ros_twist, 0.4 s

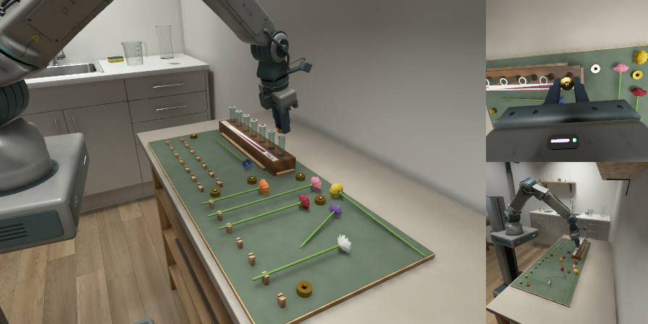R 681 85 965, 25 16 -96, 13 -98 -13, 25. Base. Camera 311 -679 1273, 28 85 -44, 95 -33 -2

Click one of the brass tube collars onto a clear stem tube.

twist: {linear: {x: 0.002, y: 0.002, z: -0.003}, angular: {x: 0.01, y: 0.00, z: 0.01}}
gripper: {position: 0.000}
cmd_vel: {linear: {x: 0.000, y: 0.000}, angular: {z: 0.000}}
